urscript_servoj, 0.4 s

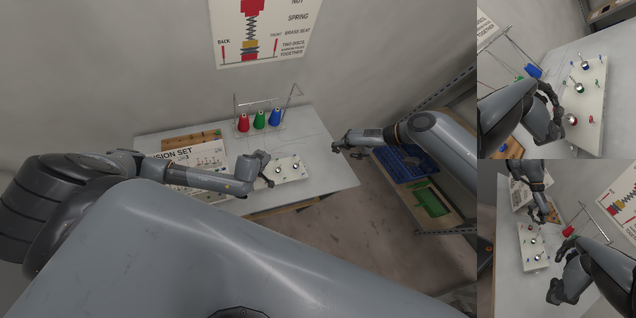R joints 35 69 -41 104 102 -62 -52, 531 -229 222, -1 0 -100, 15 99 -1, 19, tips 17 22 107, 26 71 109, 6 44 75, -13 40 66. L joints 19 42 -72 117 -8 -69 77, 419 43 98, 1 0 -100, -99 16 -1, 8, tips 17 -28 108, 25 -62 110, 6 -44 67, -13 -41 60. Torso joints 855. Base. Head 22 62. Camera 110 24 740, 44 17 -88, 37 -93 0
servoj([0.6062, 1.1971, -0.7223, 1.8114, 1.7831, -1.0857, -0.9119]) # right
rq_move(204) # right
set_thumb([0.017, 0.022, 0.107]) # right
set_index([0.026, 0.071, 0.109]) # right
set_middle([0.006, 0.044, 0.075]) # right
set_ring([-0.013, 0.040, 0.066]) # right
servoj([0.3245, 0.7346, -1.2641, 2.0422, -0.1336, -1.2036, 1.3447]) # left
rq_move(233) # left
set_thumb([0.017, -0.028, 0.108]) # left
set_index([0.025, -0.062, 0.110]) # left
set_middle([0.006, -0.044, 0.067]) # left
set_ring([-0.013, -0.041, 0.060]) # left
set_torso([0.855])
set_base([0.000, 0.000, 0.0000])
set_head([0.3796, 1.0827])

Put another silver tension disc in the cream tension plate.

servoj([0.6057, 1.1953, -0.7236, 1.8094, 1.7818, -1.0848, -0.9133]) # right
set_thumb([0.017, 0.021, 0.107]) # right
set_middle([0.006, 0.044, 0.074]) # right
servoj([0.3281, 0.7287, -1.2837, 2.0018, -0.1488, -1.1715, 1.3684]) # left
rq_move(255) # left
set_thumb([0.018, -0.031, 0.106]) # left
set_index([0.025, -0.056, 0.107]) # left
set_ring([-0.013, -0.042, 0.059]) # left
set_torso([0.856])
set_base([0.000, 0.000, -0.0004])
